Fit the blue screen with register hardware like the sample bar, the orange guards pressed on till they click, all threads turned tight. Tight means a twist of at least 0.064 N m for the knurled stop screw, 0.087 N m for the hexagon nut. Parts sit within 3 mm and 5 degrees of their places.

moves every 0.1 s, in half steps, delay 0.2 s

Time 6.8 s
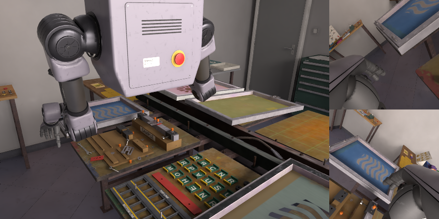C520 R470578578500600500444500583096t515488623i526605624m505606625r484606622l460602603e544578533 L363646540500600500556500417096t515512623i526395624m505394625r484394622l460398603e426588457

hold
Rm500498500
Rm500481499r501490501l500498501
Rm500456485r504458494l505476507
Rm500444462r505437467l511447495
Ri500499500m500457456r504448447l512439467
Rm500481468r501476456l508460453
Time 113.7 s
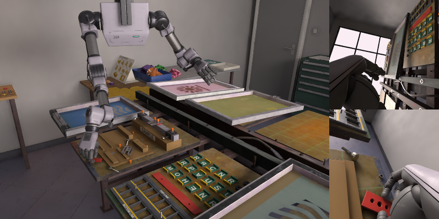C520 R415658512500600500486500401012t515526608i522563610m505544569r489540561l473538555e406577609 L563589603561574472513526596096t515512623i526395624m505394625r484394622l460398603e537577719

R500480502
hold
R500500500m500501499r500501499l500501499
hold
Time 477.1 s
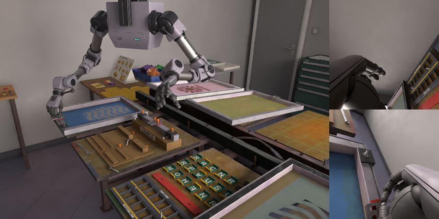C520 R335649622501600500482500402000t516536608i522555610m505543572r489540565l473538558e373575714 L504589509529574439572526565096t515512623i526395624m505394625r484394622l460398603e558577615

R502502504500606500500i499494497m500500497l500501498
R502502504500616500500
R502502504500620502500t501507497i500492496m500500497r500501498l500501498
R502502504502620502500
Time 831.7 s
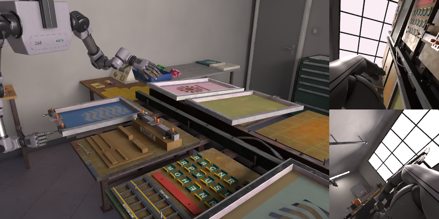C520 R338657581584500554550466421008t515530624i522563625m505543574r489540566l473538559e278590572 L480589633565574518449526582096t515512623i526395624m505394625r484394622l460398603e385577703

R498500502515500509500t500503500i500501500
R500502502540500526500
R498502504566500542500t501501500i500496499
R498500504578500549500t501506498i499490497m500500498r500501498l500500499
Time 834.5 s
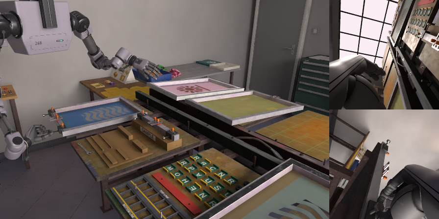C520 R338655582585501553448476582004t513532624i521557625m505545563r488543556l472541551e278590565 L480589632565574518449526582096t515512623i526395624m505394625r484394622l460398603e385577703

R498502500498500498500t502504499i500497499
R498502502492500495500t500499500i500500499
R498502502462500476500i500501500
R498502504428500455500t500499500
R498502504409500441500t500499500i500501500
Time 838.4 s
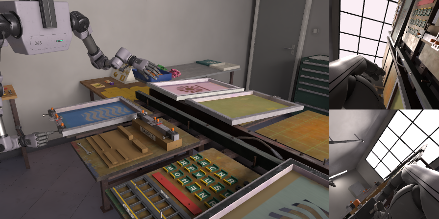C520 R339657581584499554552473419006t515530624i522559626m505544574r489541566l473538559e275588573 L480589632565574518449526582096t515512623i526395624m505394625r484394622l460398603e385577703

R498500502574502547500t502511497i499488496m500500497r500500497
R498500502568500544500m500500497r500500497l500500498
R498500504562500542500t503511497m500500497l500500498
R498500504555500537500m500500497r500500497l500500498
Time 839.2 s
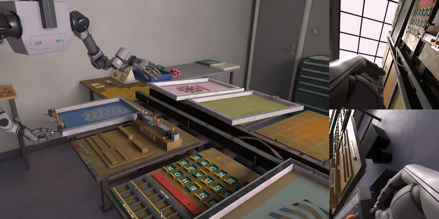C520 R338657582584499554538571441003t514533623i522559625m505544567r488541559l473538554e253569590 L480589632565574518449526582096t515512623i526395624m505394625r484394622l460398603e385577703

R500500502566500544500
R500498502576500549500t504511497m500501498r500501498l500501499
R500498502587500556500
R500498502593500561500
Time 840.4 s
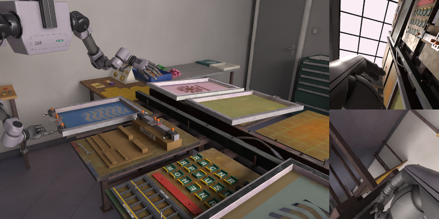C520 R338655582585501552450528582004t514532624i521557624m505545562r488542555l472540551e268585573 L480589632565574518449526582096t515512623i526395624m505394625r484394622l460398603e385577703

hold
R500500500506500503500
hold
Rt504510497i499492497
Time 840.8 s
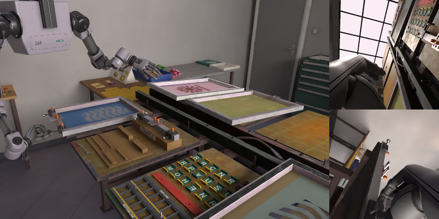C520 R338655581585501553449476583004t513533624i521558625m505545562r488543555l472541551e278590565 L480589632565574518449526582096t515512623i526395624m505394625r484394622l460398603e385577703

R498500502498500498500t502504499i500497499
R498502502492500495500t500499500i500501500
R498502504462500476500
R498504504428500453500t500499500i500501500
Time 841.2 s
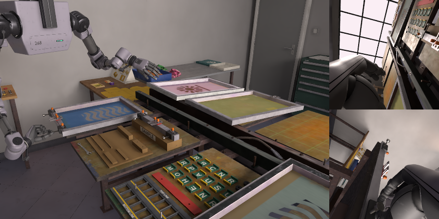C520 R338655581585501553448477582004t514532624i521558625m505545562r488543555l472541550e278590565 L480589632565574518449526582096t515512623i526395624m505394625r484394622l460398603e385577703

R498502504407500441500i500501500
R500502504401502439500t500499500i500502500
R500502504403502437500
R500502502401500437500
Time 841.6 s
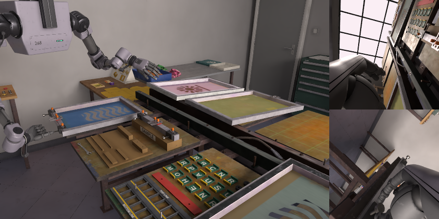C520 R338656582585500553449527581008t513529624i522560625m505545562r488543555l472541550e269586572 L480589632565574518449526582096t515512623i526395624m505394625r484394622l460398603e385577704

R500502500401502439500t500500499
R500502500401502439500t500501499
R500504500403502439500t501500500i500502500m500499505r500498504l500498504
R502504498407502441500m500499506r500497506l501497505
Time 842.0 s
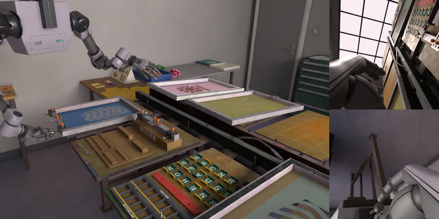C520 R338656582585499553475588540009t513529624i522561625m505545562r488543555l472541550e258575587 L480589633565574518449526582096t515512623i526395624m505394625r484394622l460398603e386577704

R500504498418502448500i500503501m500501507r500498507l501498506
R498504500430502457500t501500501m500500506r500499506l500499505
R500502498439502462500m500500505r500499505l500500504
R500502498439502462500m500499504
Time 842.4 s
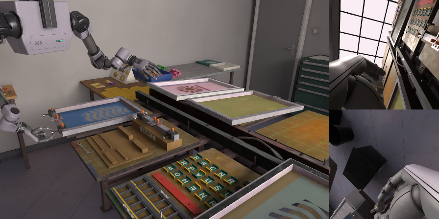C520 R338656582584499554516596477010t514529624i522563625m505544568r489541561l473538555e255568595 L480589633565574518449526582096t515512623i526395624m505394625r484394622l460398603e385577704

R500502498441502463500
R500502498441500463500
R502500496437500460500
R503500494426500453500
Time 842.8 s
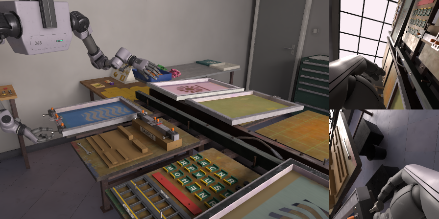C520 R338657582584499553538570440010t515529625i522565626m505544574r489540566l473538559e254570590 L480589633565574518449526582096t515512623i526395624m505394625r484394622l460398603e385577703

R503500494417502446500
R503498494413500444500
R502496496413500446500
R502496498434500458500
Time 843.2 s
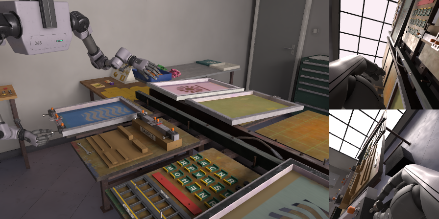C520 R338657581584500554553519417010t515529625i522565626m505544574r489540566l473538559e262579583 L480589633565574518449526582096t515512623i526395624m505394625r484394622l460398603e385577703

R502498500466500477500
hold
hold
hold
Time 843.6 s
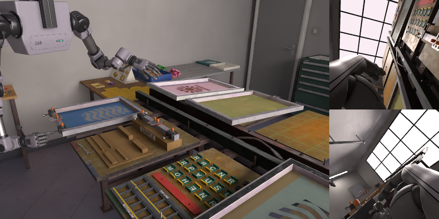C520 R339657580585500553550466420010t515529625i522565626m505544574r489540566l473538559e277589572 L480589632565574518449526582096t515512623i526395624m505394625r484394622l460398603e385577703

hold
R500500502500498500500t500503500i500497500
Rt500506500i499494500
R500500500502498500500i499494500
R500500500504500502500t500506500i499493500
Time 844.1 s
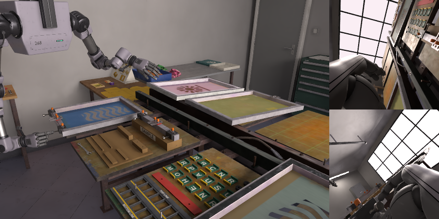C520 R338657581584500554550466421010t515529625i522564626m505544574r489540566l473538559e277590572 L480589633565574518449526582096t515512623i526395624m505394625r484394622l460398603e385577703

R500500500508500505500t501504499i500495498
R500500500515500509500t501510497i499490496m500500498r500501498l500500499
R500500502540500526500t502514494i499485493m500500497r500500497l500500497
R498502504566500542500t502513495i499488495m500500497
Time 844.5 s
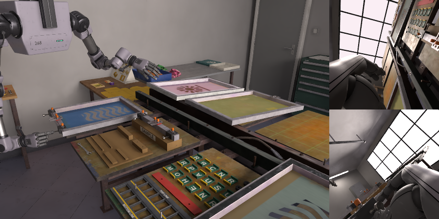C520 R338657581584500554551469420004t514533625i522560627m505544574r489540566l473538559e276589573 L480589632565574518449526582096t515512623i526395624m505394625r484394622l460398603e385577703

R498500504578500549500t502509497i499493497m500500497r500500497
R498500502574500547500t503508498i499490497m500500497r500500497l500500498
R498500502566500544500t503510497i499489496m500500497l500500498
R498500502561502540500t504512497i499488496m500500497r500500497l500500498
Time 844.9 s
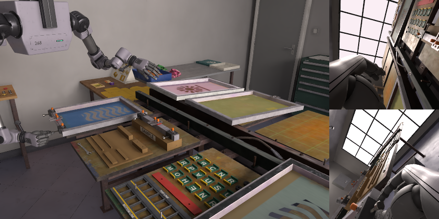C520 R338657581584499555554515417003t513534624i522560625m505544571r489540563l473538556e263580582 L480589633565574518449526582096t515512623i526395624m505394625r484394622l460398603e385577704

R498500502555502537500t504513496i499486495m500500497l500501498
R498500502553500535500t504514496m500500497r500501497l500501498
R500500502553500535500m500500497l500501498
R500500502557500537500r500501498l500501498
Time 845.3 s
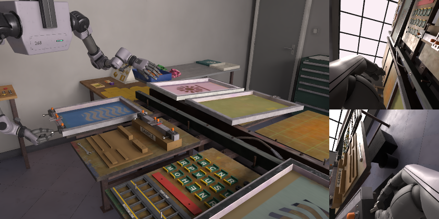C520 R338657582584499554543562434003t514534624i522559626m505544567r489540559l473538554e254571588 L480589633565574518449526582096t515512623i526395624m505394625r484394622l460398603e385577704

R498500502563502540500m500501498r500501499
R500500502566500542500
R500498502578500549500
R500498502587500556500r500501499l500501499
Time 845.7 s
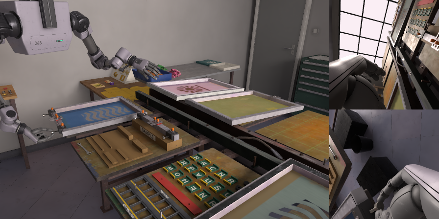C520 R338657582584499553523591465003t514533624i521559626m505544564r488541557l472539552e254567595 L480589633565574518449526582096t515512623i526395624m505394625r484394622l460398603e385577703

R500498502595500561500
R500498500597498561500
R500498500597498561500
R500498500597498561500
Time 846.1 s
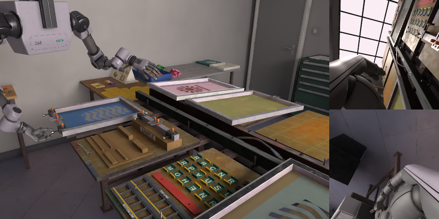C520 R338656582585499552487596523003t514533624i521559625m505545563r488542556l472540551e257572591 L480589633565574518449526582096t515512623i526395624m505394625r484394622l460398603e385577703

R500498500599498561500
R500498498601498561500
R500500498601498561500
R502500498595498557500
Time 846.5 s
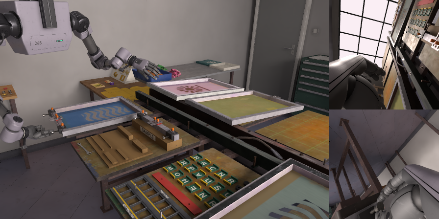C520 R338655582585501552454548575004t513533624i521558625m505545563r488543556l472540551e264582577 L480589632565574518449526582096t515512623i526395624m505394625r484394622l460398603e385577703

R500498498563498538500
R500498500529498517500t507515495
hold
R500500500502500500500
